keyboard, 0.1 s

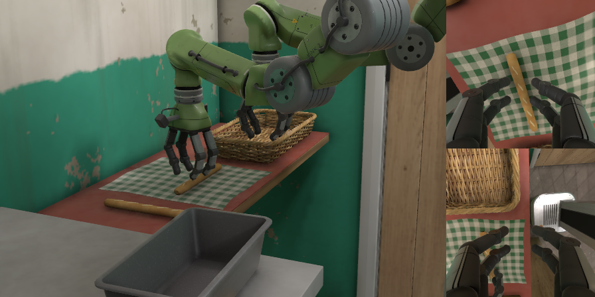R 89 354 1389, 0 100 0, 89 0 -46, 37, tips 18 -27 147, 18 26 146, -18 26 146, -18 -27 147. L -77 412 1303, 0 100 1, -72 0 69, 34, tips 18 25 147, 18 -25 147, -18 -25 146, -18 25 147. Base. Camera 452, -1 27 96, 100 2 0

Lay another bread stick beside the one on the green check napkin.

L> a4 r2 s9 e4
